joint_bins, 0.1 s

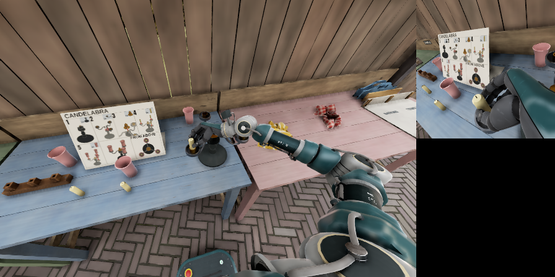R joints 46 59 -55 110 -83 36 -145, 511 -57 228, -21 79 -58, 97 25 -1, 17, tips 15 32 124, 21 64 125, 4 64 125, -13 58 121, -28 60 109. Torso joints 761. Base. Camera 130 -24 662, 66 -17 -74, -25 -97 0

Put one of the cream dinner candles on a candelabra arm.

127 127 128 127 128 127 127 5 128 128 128 128 128 128 128 128 128 128 128 128 128 128 128 128 128 128 128
